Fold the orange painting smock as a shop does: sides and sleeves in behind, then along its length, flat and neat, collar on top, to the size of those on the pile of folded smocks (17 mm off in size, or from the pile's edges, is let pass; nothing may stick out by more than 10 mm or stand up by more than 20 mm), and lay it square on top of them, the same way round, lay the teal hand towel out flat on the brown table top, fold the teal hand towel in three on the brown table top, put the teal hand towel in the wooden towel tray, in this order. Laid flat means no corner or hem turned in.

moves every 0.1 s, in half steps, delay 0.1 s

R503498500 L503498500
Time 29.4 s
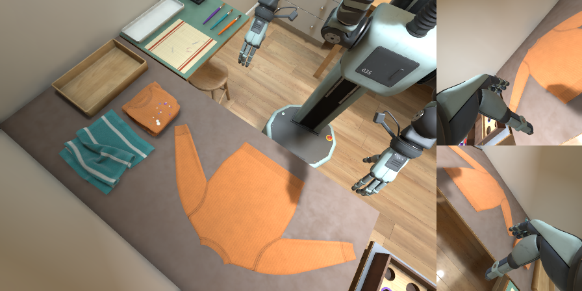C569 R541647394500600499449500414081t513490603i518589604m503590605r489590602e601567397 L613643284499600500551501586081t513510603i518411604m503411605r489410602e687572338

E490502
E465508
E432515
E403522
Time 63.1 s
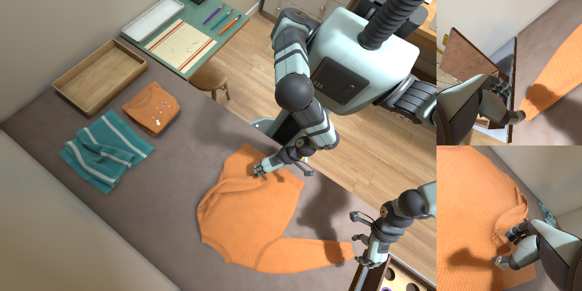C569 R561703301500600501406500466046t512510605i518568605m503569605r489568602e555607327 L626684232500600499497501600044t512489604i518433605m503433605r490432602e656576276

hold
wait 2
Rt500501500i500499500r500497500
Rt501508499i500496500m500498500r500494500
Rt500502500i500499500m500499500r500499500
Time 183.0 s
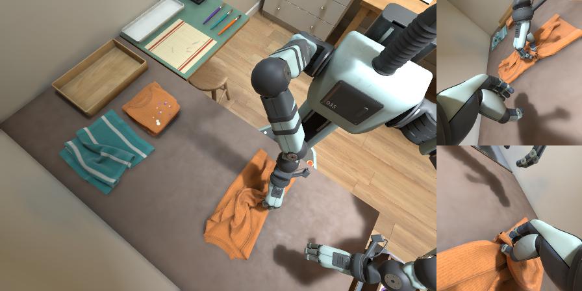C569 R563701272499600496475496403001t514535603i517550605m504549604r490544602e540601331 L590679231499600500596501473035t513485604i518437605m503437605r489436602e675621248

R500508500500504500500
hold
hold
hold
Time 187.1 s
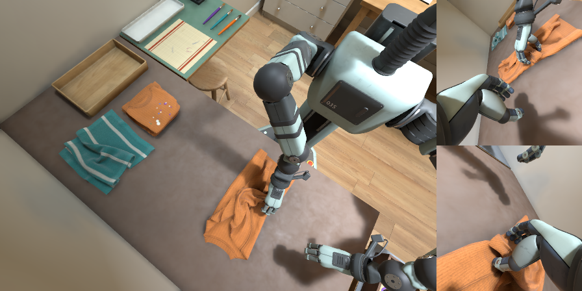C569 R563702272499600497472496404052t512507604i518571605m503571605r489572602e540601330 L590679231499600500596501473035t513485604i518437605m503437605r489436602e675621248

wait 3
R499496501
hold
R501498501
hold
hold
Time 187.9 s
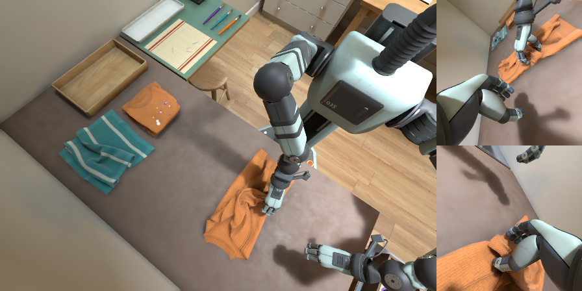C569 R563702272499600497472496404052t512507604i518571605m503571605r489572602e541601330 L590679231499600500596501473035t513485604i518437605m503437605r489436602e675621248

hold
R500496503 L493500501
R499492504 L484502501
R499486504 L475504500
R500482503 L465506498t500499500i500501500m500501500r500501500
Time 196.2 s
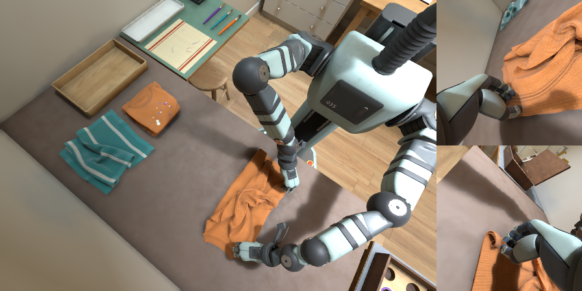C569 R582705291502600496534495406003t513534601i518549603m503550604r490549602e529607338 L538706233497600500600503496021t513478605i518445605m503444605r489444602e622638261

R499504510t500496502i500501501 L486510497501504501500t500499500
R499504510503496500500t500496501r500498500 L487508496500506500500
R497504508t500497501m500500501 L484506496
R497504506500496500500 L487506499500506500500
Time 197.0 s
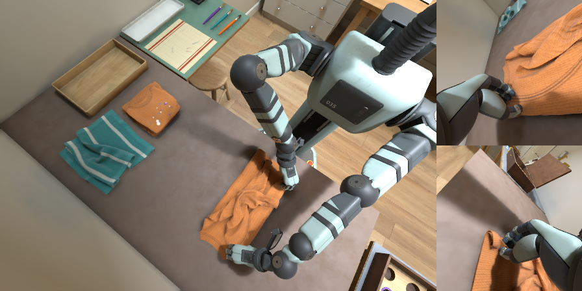C569 R581705293502600495538495408009t513529604i518550605m503550605r490546602e527607340 L532706231497600500599503489021t513478605i518445605m503444605r489444602e610643274

hold
hold
Li500498500
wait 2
R500502506t500498500i500501500m500501500r500502500 Li500498500
R500500506i500502500m500502500r500505500 Lm500499500
R500498503t500494500i500506500m500506500r500508500e497502503
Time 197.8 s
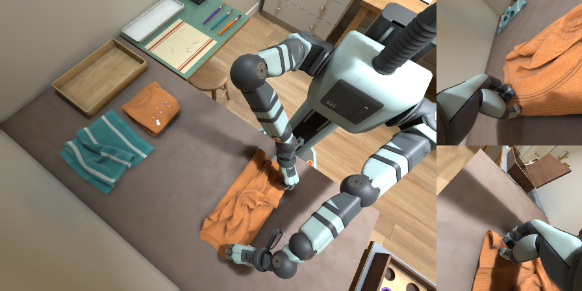C569 R581705294502600496538495408010t513528604i518551605m503551605r490546602e527607340 L532706231497600500599503489020t513477605i518444605m503444606r489444602e610644274

Rt500497500i500503500m500503500e499502501 Li500499500
R501494501t500495501i500506501m500506501r500508500
R501490501t500498501r500504500 Lt498498499
R500488500t500496500i500506500m500505500r500505500
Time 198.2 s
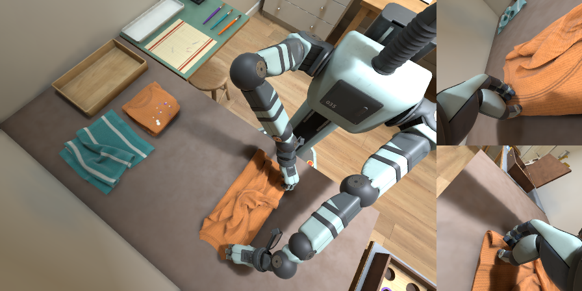C569 R581704294501600496538496408020t513523604i518556605m503556605r490555602e527606341 L532706231497600500599503489021t513477605i518444605m503444605r489444602e610644274

R500486500i500502500m500502500
hold
Lm499500500
hold
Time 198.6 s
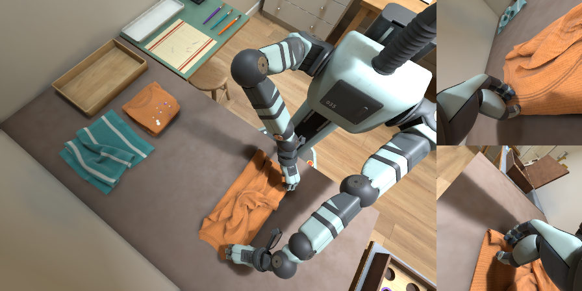C569 R581702294501600496538496408026t513520604i518559606m503559605r489559602e527604342 L532706231497600500599503489019t512476604i518444605m503444605r489444602e610644274

Lt500500501
Lt500501501
R500498500t500499500r500501500
R499494496501502501500 Lm501500500
R496490493501506501500t500498500i500501500m500501500r500502500 Lt501502500
R492484489500512500500t500498500i500502500m500502500r500502500 Li501500500
R487476484500516500500 Li501500500
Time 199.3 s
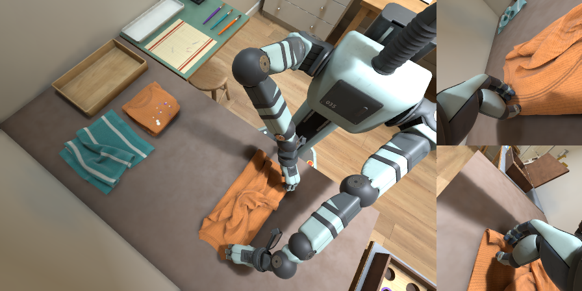C569 R581701293501600497536497407027t513519604i518559606m503559605r489560602e528602341 L532706231497600500599503489019t512476604i518444605m503444605r489444602e610644274

R484472479500520500500t500496500i500504500m500504500r500504500 Li500501500
R480474474500524500500t500499500i500501500m500501500r500501500 Lt501502501i499500500
R477482469500528500500t500496500i500504500m500504500r500504500
R476488465499530501500t500499501i500501500m500501500r500501500
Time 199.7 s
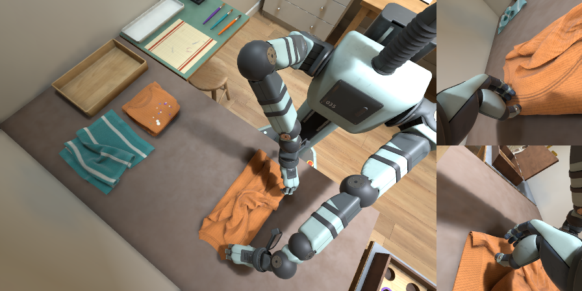C569 R576695288501600497519496402033t512517604i518562606m503562605r489563602e532596341 L532706231496600500599504489019t512476604i518444605m504444605r489444602e610644274

R473494462499530501500t500495501i500504500m500504500r500504500e516500484 Lm500499501
R472496460500528500500t500499500i500501500m500501500r500501500 Lt501503501
R473498462500528500500t500496500i500504500m500504500r500504500
R475498463499528501500t500500499i500500499m501500500r500500499
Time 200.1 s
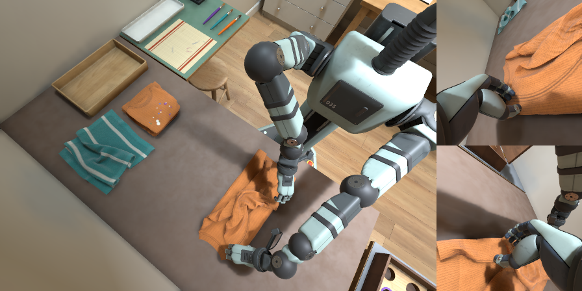C569 R571694280500600496500496400040t512513605i518565606m503565605r489566602e535596339 L532706231496600500599504489019t512476604i517444605m504444605r489444602e610644274

R479498467500528500500t500497500i500503500m500503500r500503500
R482500473500526500500t500499500i500501500m500501500r500501500
R489508483499520501500t500495500i500505500m500504500r500504500
R496516493499514501500i500504500m500504500r500504500 Lt501504500i501500500m499500500
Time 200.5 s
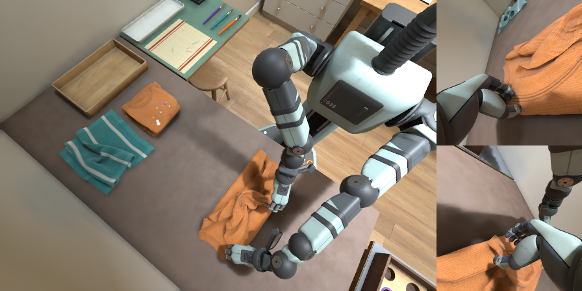C569 R565694273499600496477496403044t512511605i518568606m503568605r489568602e540596333 L532706231496600500599504489019t512476605i517444605m504444606r489444602e610644274

R499518499500510500500 Li501500501
R500514500
R501508501
hold
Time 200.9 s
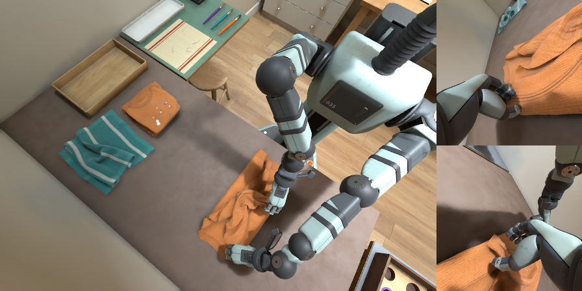C569 R565698272499600496472496404051t512508604i518571606m503571605r489572602e541599331 L531706231496600500599504489020t513477604i518445606m503444605r489444602e610644274

Lt501503501i500499500m500499500
hold
Lm501499500
R500502500 Lt501503501
R500506497
R499512496 Li500499499
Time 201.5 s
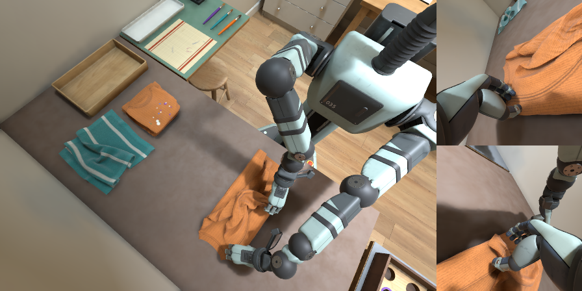C569 R565699272499600496472496404051t512508604i518571606m503571605r489572602e541599331 L531706231496600500599504489020t513477604i518445606m504444605r489444602e610644274

R500518494m500499500r500499500
R500520494
R500518494501500501500 Li499499500
R499512496
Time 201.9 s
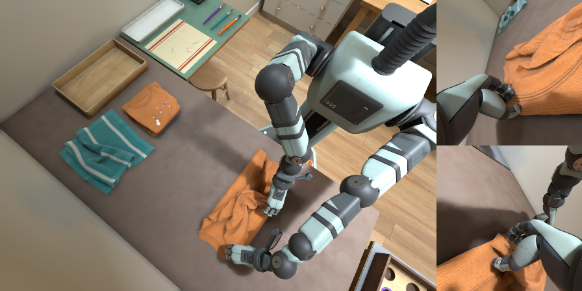C569 R564702271499600496472496404051t512507604i518571606m504571605r489571602e542602330 L532706231496600500599504489020t513477604i518444605m504444605r489444602e610644274

R500508497 Lt500498500m500501500r500503500
Lt501492498i500503499m500502499r500505500
R501502501 Lt501487497i500506499m500504499
L506506506t501489497
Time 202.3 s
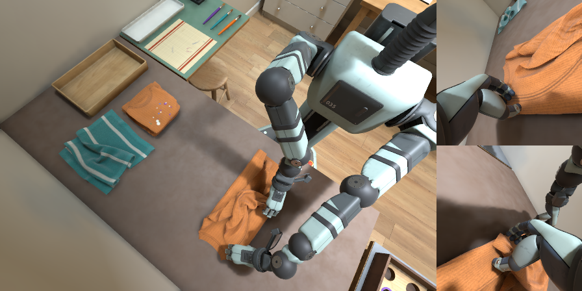C569 R564704270498600497472497404051t512507604i518571606m504571605r489571602e542603328 L532706231497600500599503489016t513474604i517445604m504445605r489447602e610644274

Ri500499500 Li500503500
Lt500499500r500502500
Lt499502501i500500501
Rt500502500m500498500r500498500 Lt499505502i500498501m500500501
Rm500499500r500496500 Lr500501500
Rt501509500i500495500m500497500r500494500 Lr500502500
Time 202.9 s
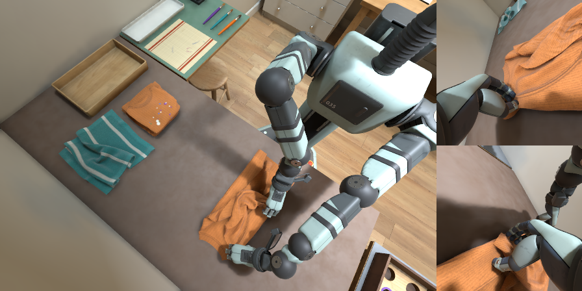C569 R564704270499600497472497404051t512508604i518571606m504570605r489571602e542603328 L531706231496600500599504489007t513468603i517448605m504448604r489450602e610644274

Rt501517498i500491499m500495499 Li500499500
Rt502521497i500488499m500493499r500496500
Rt501519496i500488498m500492499r500495500 Lt500503501
Rt501510498i500491499m500493500r500493500
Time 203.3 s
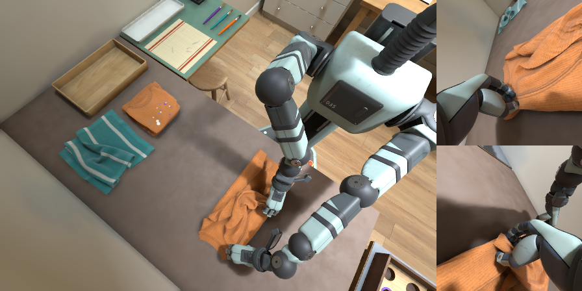C569 R564704270499600497472497404029t513522603i518563605m504565605r489565602e542603328 L531706231496600500599504489008t513469603i517448605m504448605r489452602e610644274

Rt500502500i500495500m500494500r500492500
Rt499497501i500499500r500494500
Rt499495502i500502501m500499500r500498500 Lt499503501
Rt499491502i500504500m500502500r500502500 Li500498501
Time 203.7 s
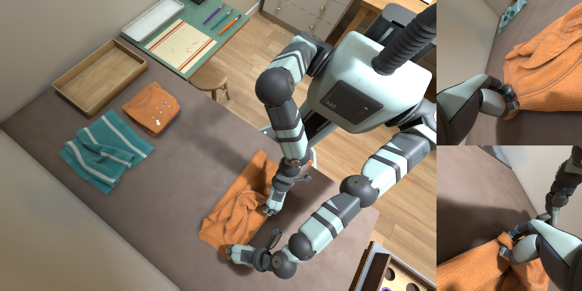C569 R564704270499600497472497404014t514530602i518555604m504557605r489556602e542603328 L531706231496600500599504489009t513469603i517448604m504448605r489452602e610644274

Rt499489502i500505501m500503501r500505500
Ri500504501
Li500499500
Rt500500501i500499500m500498500r500499500
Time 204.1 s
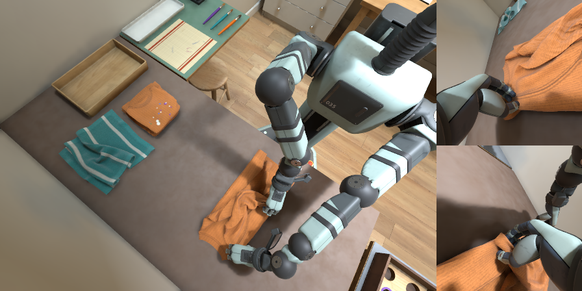C569 R564704270499600497472497404027t512520604i518559605m504560605r489560602e542603328 L531706231496600500599504489009t513470603i517447605m504448605r489452602e610644274

Rt501506499i500497499r500495500
Rt501512498i500494499m500497499r500494500
Rt501516496i500492498m500496499r500494500
Rt501513496i500493498
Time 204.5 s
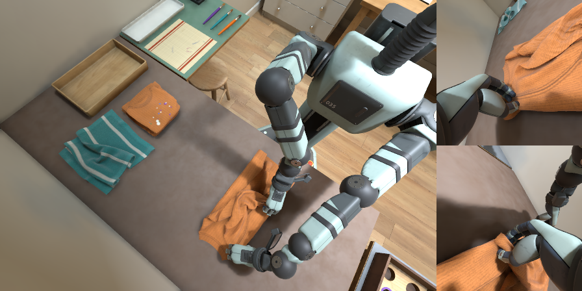C569 R564704270499600497472497404018t513526603i518556605m504558605r489556602e542603328 L531706231496600500599504489009t513470603i517447605m504448605r489452602e610644274

Rt501512496i500492498m500495499r500497500
Rt501509497m500496499r500497500
Ri500495499m500496499
Rt501507498i499494499m500496499r500497500
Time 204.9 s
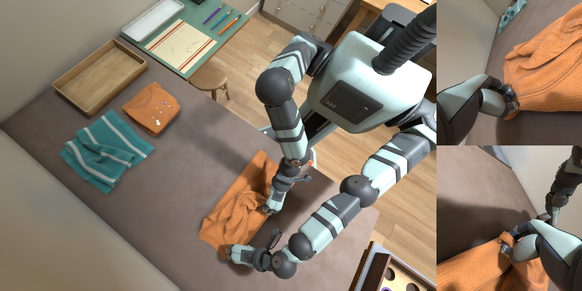C569 R564704270499600497472497404003t514537600i518550604m504553604r489552602e542603328 L531706231496600500599504489009t513470603i517447605m504448605r489452602e610644274

Ri499493498
Rt501508497i499492498m500497499r500498500
Rt501509497m500497500r500498500
Rr500498500
Ri500491497m500497499r500498500
Rt501510496i500490497m500496499r500498500
Rr500498500
hold
Rt501511495i499489496
Rm500496498r500499500
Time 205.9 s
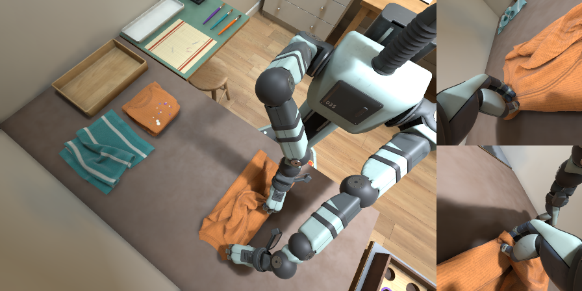C569 R564704270499600497472497404000t513537602i517550605m503549604r489546603e542603328 L531706231496600500599504489009t513470603i517447605m504448605r489452602e610644274

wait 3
R501496501
R500492503500498500500
R500486506500494500500
R501484507500490500500
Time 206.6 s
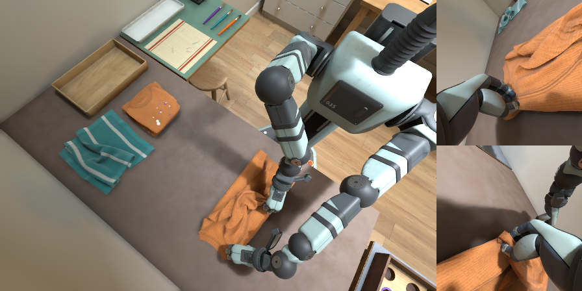C569 R564703270499600497473497404000t513537602i517550605m503549604r489546603e542603329 L531706231496600500599504489009t513470603i517447605m504448605r489452602e610644274

R501482507500490500500
R500482506500490500500
R501486504500492500500
R501490504
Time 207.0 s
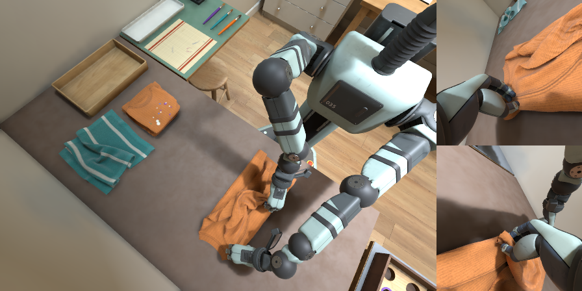C569 R564699272499600497480497402000t513537602i517550605m503549604r489546603e540600332 L531706231496600500599504489009t513470603i517447605m504448605r489452602e610644274

R501494501500498500500
hold
hold
hold
R500498503500498500500
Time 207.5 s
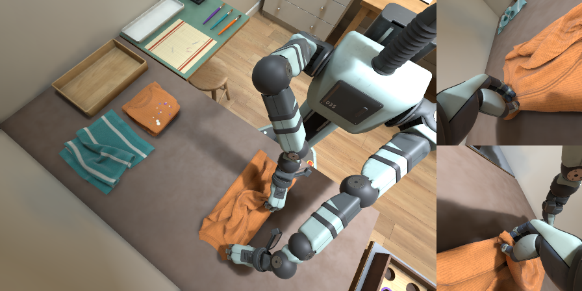C569 R564698272499600497482497402000t513537602i517550605m503549604r489546603e539599333 L531706231496600500599504489009t513470603i517447605m504448605r489452602e610644274

R500496506500494500500
R503494508500490500500
R504490510500484500500
R503488514500480500500
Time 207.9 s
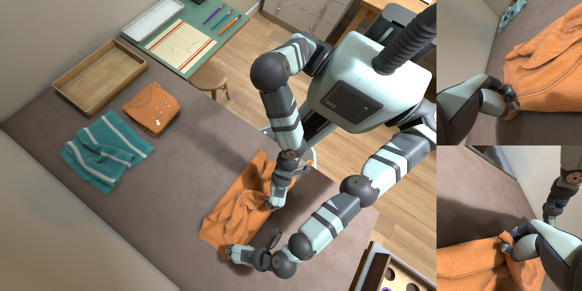C569 R565697273499600497489497401000t514537602i517550605m503549604r489546603e537598335 L531706231496600500599504489009t513470603i517447605m504448605r489452602e610644274

R503488517500476500500
R504490518500474497500
R504490518500472497500
R506492520500472500500e472504525
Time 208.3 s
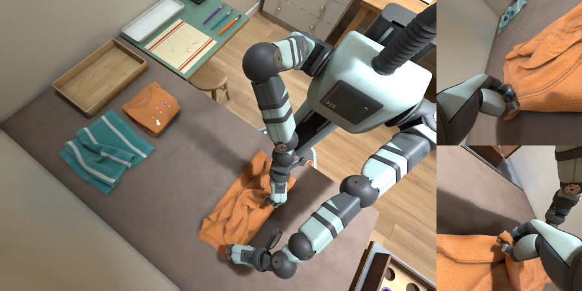C569 R565695277501600496509496400000t514537602i517550605m503548604r489546603e532596341 L531706231496600500599504489009t513470603i517447605m504448605r489452602e610644274

R507494521500472500500
R507496521500472500500
R507498521500472500500
R507500521501472499500
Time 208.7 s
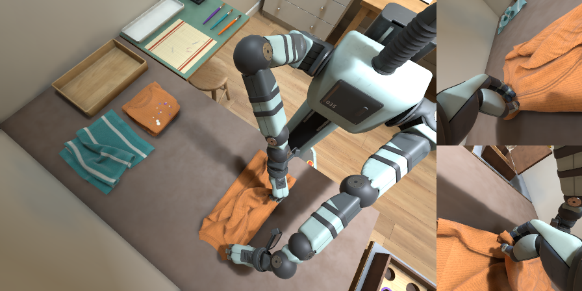C569 R566694281501600496527496404000t514537602i517550605m503548604r489546603e528597345 L531706231496600500599504489009t513470604i517447605m504448605r489452602e610644274

R506504520501472499500
R506504520500474500500
R508504523500474500500
R510506524500472500500
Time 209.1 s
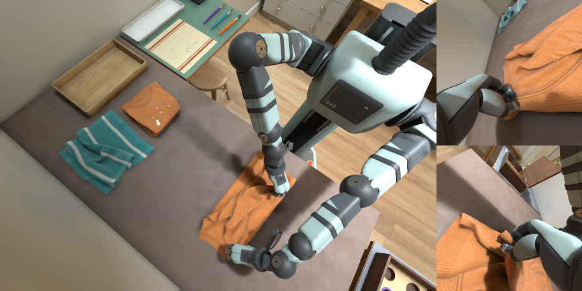C569 R568695286502600497549497413000t514537602i517550605m503548604r489546603e525598349 L531706231496600500599504489009t513470604i517447605m504448605r489452602e610644274

R510508524500472500500
R511510528500472500500
R514514531500474500500
R515518533501476499500
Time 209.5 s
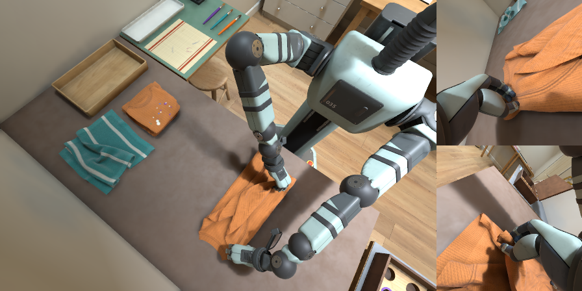C569 R570697291502600497564496423000t515537602i517550605m503548604r489546603e524599350 L531706231496600500599504489009t513470604i517447605m504448605r489452602e610644274

R515520533501480499500
R513518527500486500500
R510516521500490500500
R508512514500492500500
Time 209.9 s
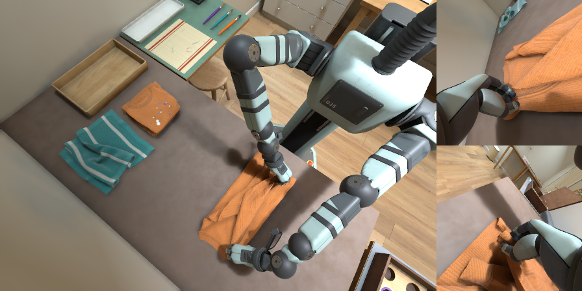C569 R573701297503600498574496433000t515537602i517550605m503548604r489546603e522601350 L531706231496600500599504489009t513470604i517447605m504448605r489452602e610644274

R507506510
R503502506500498500500
R501500501
hold
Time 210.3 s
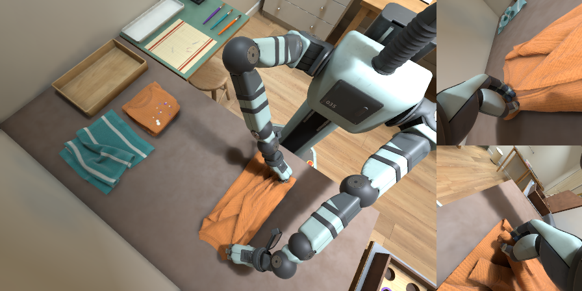C569 R574702299503600498576496435000t515537602i517550605m503548604r489546603e522602350 L531706231496600500599504489009t513470604i517447605m504448605r489452602e610644274

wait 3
Rt500510496m500498500
Ri501490496
R501500501t499505498i501493498m500499500r500501500
Rt498496501i501498499m500502500r500505500
Rt498490502i500502500m500504500r500507500
R501500499t498489503m501504501
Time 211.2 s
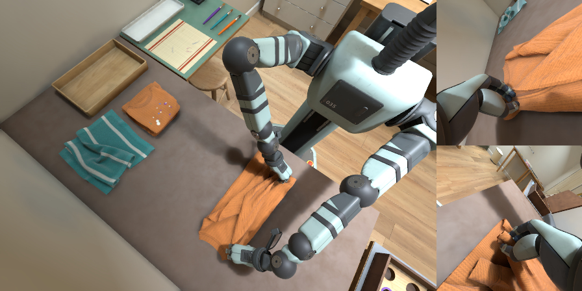C569 R574703299503600498576496435004t514533603i518550605m503550604r489550602e522602350 L531706231496600500599504489009t513470604i517447605m504448605r489452602e610644274

Rt499491502i500503501
Ri500503501m500502501r500502500
R501500501t500496500i500504500m500504500r500504500
hold
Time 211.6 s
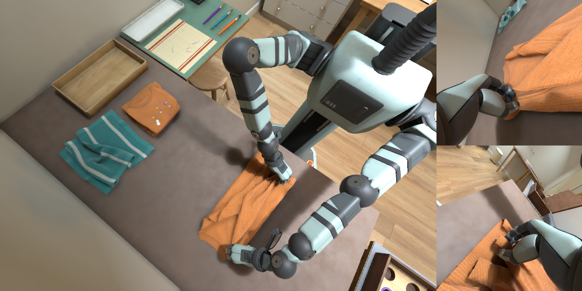C569 R574703299503600498576496435016t512525605i518553606m503553605r489553603e522603350 L531706231496600500599504489009t513470604i517447605m504448605r489452602e610644274

Rm500502500
Rm500501500
Rt500497500i500504500m500503500r500503500
Ri500503500
Rm500503500
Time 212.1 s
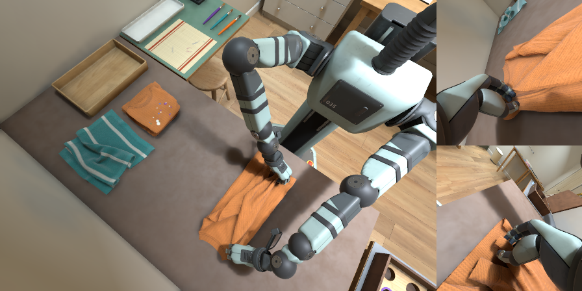C569 R574703299503600498576496435023t512522605i518557605m503557605r489558603e522603350 L531706231496600500599504489009t513470604i517447605m504448605r489452602e610644274

Rm500501500
Rt500496500i500504500m500504500r500504500
R503502500
hold
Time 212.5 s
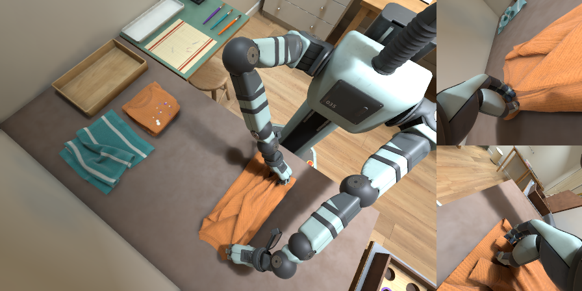C569 R574703299503600498576496435029t512519605i518560605m503560605r489561603e522603350 L531706231496600500599504489009t513470604i517447605m504448605r489452602e610644274

R500500500
hold
Rt500498500i500501500m500501500r500501499
Rt500496500i500503500m500503500r500503499
Rm500503500r500503500
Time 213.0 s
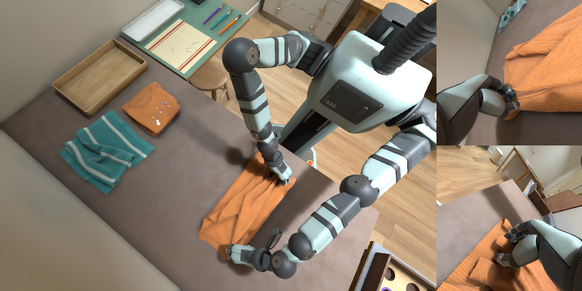C569 R574703299503600498576496435035t512515605i518563605m503563605r489564602e522603349 L531706231496600500599504489009t513470604i517447605m504448605r489452602e610644274

R503500500
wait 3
R501500501
hold
hold
R500496500
